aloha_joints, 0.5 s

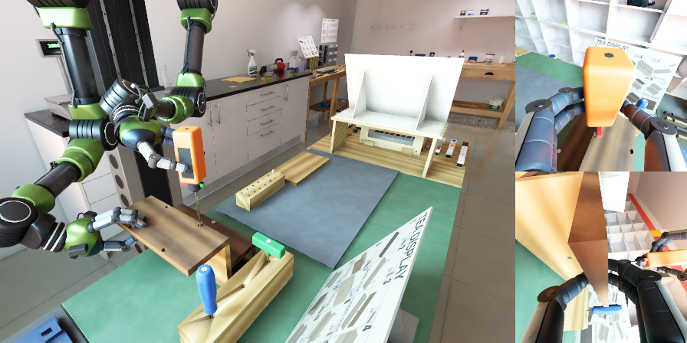R joints 53 -3 90 48 -102 -105, 420 -320 143, 56 83 1, 0 0 100, 8, tips 0 -13 144, 12 12 146, -12 12 146. L joints -63 22 87 -49 -54 154, 529 -240 308, 87 29 -40, 32 -95 1, 35, tips 0 26 145, 12 -26 145, -12 -25 145. Torso joints 727. Base. Camera 932 -538 534, -55 70 -46, 79 61 -1
[-1.103, 0.391, 1.527, -0.848, -0.935, 2.689, 0.28, 0.000, 0.026, 0.145, 0.012, -0.026, 0.145, -0.012, -0.025, 0.145, 0.924, -0.058, 1.565, 0.839, -1.778, -1.834, 0.06, 0.000, -0.013, 0.144, 0.012, 0.012, 0.146, -0.012, 0.012, 0.146, 0.727, 0.000, 0.000, 0.000]

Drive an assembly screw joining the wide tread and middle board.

[-1.095, 0.375, 1.536, -0.807, -0.914, 2.659, 0.16, 0.000, -0.016, 0.120, 0.012, 0.007, 0.132, -0.012, 0.008, 0.132, 0.925, -0.057, 1.565, 0.838, -1.779, -1.834, 0.00, 0.000, 0.022, 0.121, 0.012, -0.023, 0.123, -0.012, -0.023, 0.123, 0.726, 0.000, 0.000, 0.000]
